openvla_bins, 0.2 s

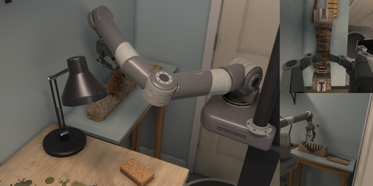R -118 -113 1406, 14 66 74, 91 22 -37, 18, tips 0 -24 158, 30 103 173, 0 18 160, -30 99 175. Base. Camera 1686, 3 -85 -52

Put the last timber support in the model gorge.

109 145 100 128 128 128 5 128 128 128 128 128 128 128 128 128 128 128 128 128 128 128
